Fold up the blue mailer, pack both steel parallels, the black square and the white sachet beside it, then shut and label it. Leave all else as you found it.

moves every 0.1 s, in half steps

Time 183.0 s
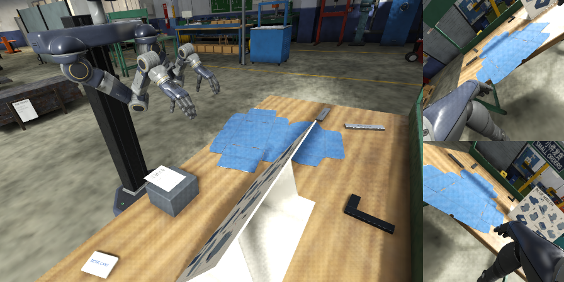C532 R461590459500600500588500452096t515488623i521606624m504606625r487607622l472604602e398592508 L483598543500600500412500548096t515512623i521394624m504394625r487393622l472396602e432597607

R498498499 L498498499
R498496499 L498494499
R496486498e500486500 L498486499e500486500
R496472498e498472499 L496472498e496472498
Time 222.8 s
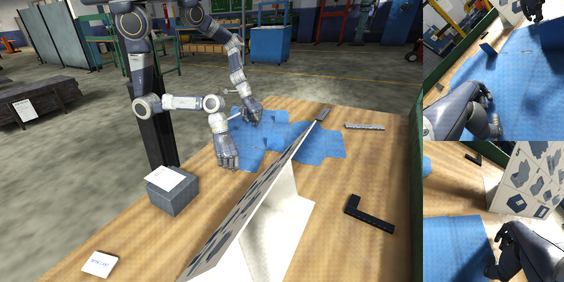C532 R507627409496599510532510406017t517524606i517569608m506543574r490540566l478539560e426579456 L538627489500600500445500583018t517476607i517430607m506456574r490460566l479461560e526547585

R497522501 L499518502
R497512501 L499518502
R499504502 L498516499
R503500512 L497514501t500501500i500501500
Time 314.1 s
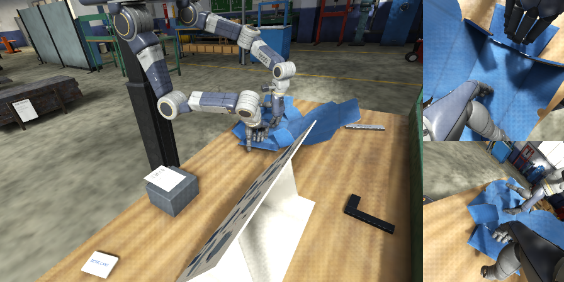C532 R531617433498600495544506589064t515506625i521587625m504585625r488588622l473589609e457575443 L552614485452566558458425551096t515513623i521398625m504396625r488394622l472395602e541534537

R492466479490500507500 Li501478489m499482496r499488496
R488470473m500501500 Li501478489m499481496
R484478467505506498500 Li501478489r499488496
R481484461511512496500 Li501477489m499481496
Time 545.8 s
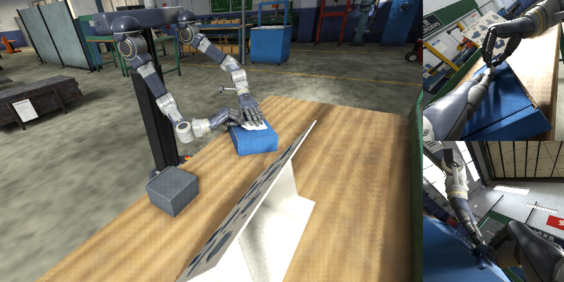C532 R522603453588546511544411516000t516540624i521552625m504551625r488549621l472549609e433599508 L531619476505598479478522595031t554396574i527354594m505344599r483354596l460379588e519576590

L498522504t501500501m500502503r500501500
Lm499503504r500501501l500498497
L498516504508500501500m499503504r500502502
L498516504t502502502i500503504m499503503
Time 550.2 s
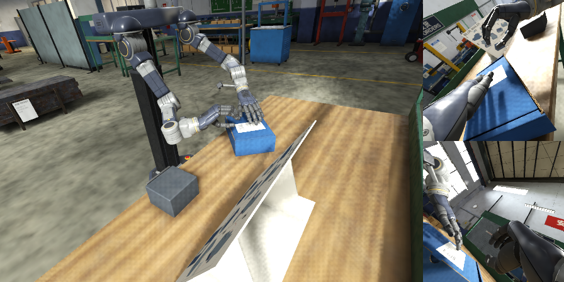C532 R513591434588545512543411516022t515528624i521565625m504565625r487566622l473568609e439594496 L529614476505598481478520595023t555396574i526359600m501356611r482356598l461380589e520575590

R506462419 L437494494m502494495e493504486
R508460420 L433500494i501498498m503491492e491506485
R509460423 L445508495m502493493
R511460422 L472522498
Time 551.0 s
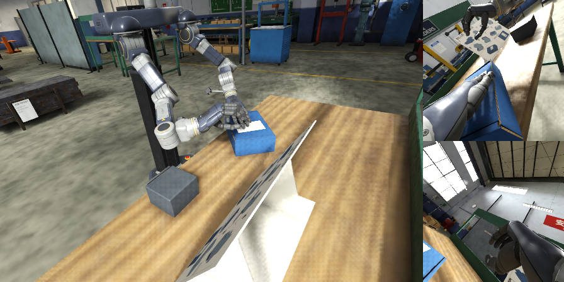C532 R516579410588545512543411516022t515528624i521565625m504565625r487566622l472568609e443576469 L516620474505598479478521595032t555396574i527355595m504343597r482353595l461379588e515579588

L506508505i500503503m501502502
L513504506i500502502m501503503r501502503l499498496
L521502507i499501501m500503503
L530502507i499501501m499505505r499502502
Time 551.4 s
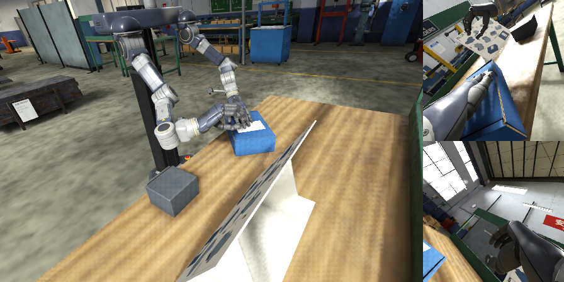C532 R516580409588545512543411516022t515528624i521565625m504565625r487566622l472568609e443576469 L519619474505598480479521596031t555396574i527356596m506344598r484353596l460379588e516579588

L527502508m498504505r499502503
L516504507i499502501r499503503l500498497
Lm498504505r499502502
Li499502502m497505506r498501501
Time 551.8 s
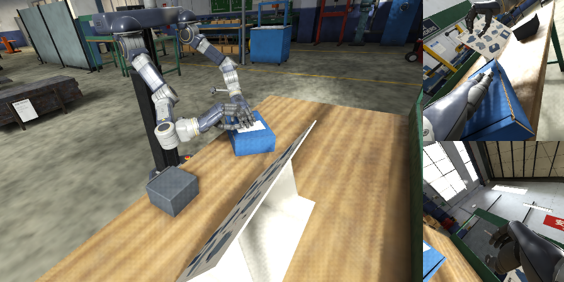C532 R516580410588545512543411516022t515528624i521565625m504565625r487566622l472568609e443577469 L521619475505598480479521596030t555396574i527357596m506345599r483354596l461379588e517578589

Lm497506506r498503503
Lm497506507
Li499502502m496506507r499503504
R498496504 Li499502502
Li499502502m496506507r500503503
Lm497506507r500505504
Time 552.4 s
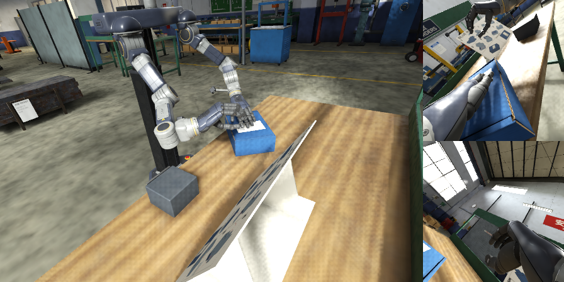C532 R516579410588545511543411516022t515528624i521565625m504565625r487566622l472568609e444577470 L521619475505598479479522595029t555396574i526358598m505346601r482355598l461379588e517578589

Li500501502r500504503
Lr500502502
L506508507m497506506
L516510507i500499499
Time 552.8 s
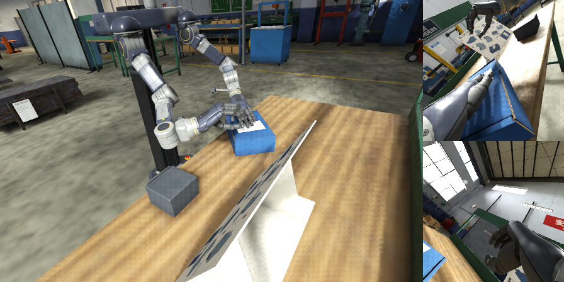C532 R516579410588545512543411516022t515528624i521565625m504565625r487566622l472568609e444577470 L521619475505598479480522595029t555396574i526358598m505346602r482356598l461379588e517578589

L532510508r500502502
L540510509505498502500i500499499
L537510510m497507507
L527514508
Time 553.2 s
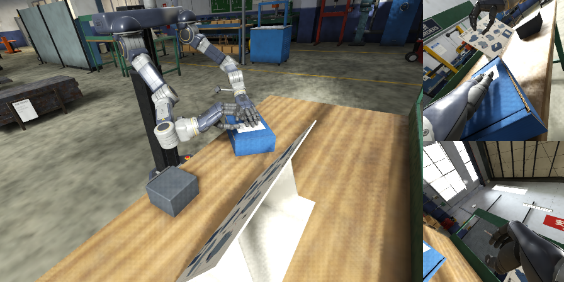C532 R516579410588545512543411516022t515528624i521565625m504565625r487566622l472568609e444577470 L528619475506597478480522595030t555396574i527356597m505346601r483356598l461379588e518576590

L514510508
L506474516m495507508r499503503e515480500
L505432524r499502502e527468508
L498408539m498503503r500499500e528470521
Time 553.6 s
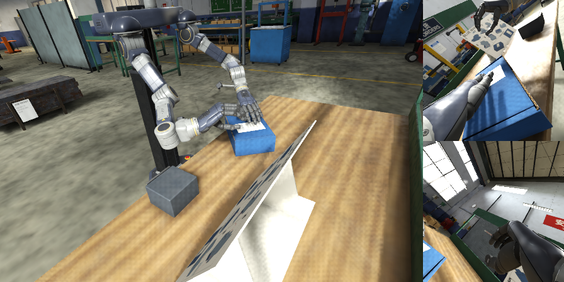C532 R516580409588545512543411516022t515528624i521565625m504565625r487566622l472568609e444577470 L529612478505598480479520596027t555396574i527357597m501352608r482358600l461379588e521573592

L492408558m502496496r500497498e522478538
L489416574m503495494r500498498e516482551
L489422583m503496495
L490426585
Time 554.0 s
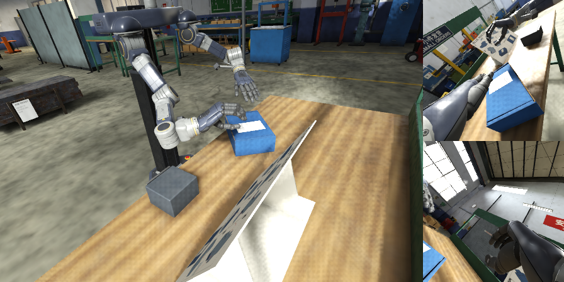C532 R516579410588545512543411516022t515528624i521565625m504565625r487566622l472568609e444577470 L527594493505598481479520596029t555396574i527357597m504348603r482355598l461379588e524570603

L490432581
L494456552l500501501
Ll499498497
hold
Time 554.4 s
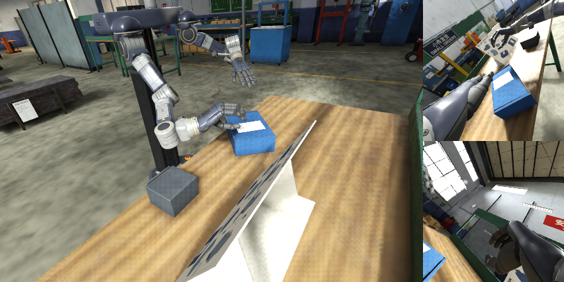C532 R516579410588545512543411516022t515528624i521565625m504565625r487566622l472568609e444577470 L526584504505598481479520596029t555396574i527357597m504347602r482355597l461381589e525568611

hold
hold
hold
hold
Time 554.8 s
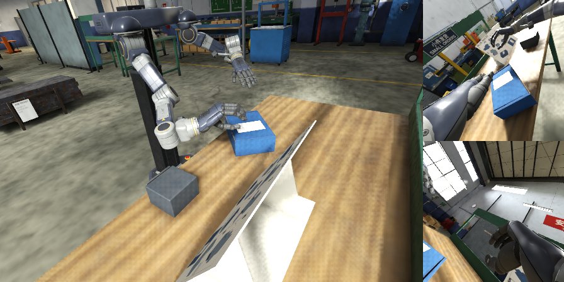C532 R516579410588545512543411516022t515528624i521565625m504565625r487566622l472568609e444577470 L526585503504598481479519596029t555396574i527357597m504347602r482355597l460379588e525568611

Ll500498497
hold
hold
hold
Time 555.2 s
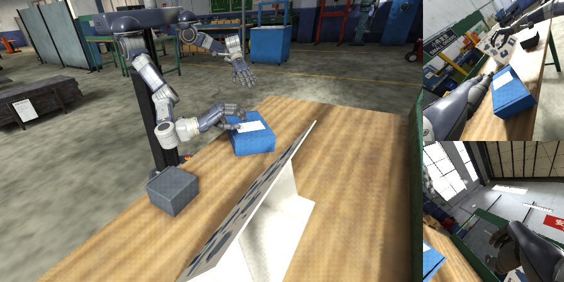C532 R516580410588545512543411516022t515528624i521565625m504565625r487566622l472568609e444577470 L526585503504598481479519596029t555396574i527357597m504347602r482355597l461380588e525568611

hold
hold
hold
hold
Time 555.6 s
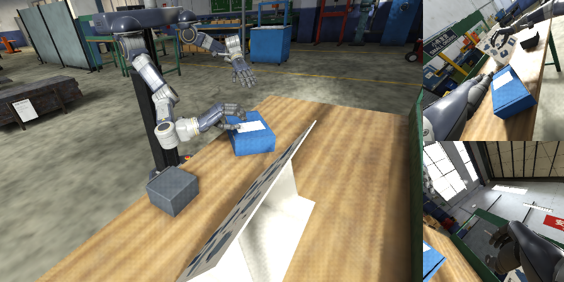C532 R516580410588545512543411516022t515528624i521565625m504565625r487566622l472568609e444577470 L526585503504598481479519596029t555396574i527357597m504347602r482355597l461380589e525568611

done
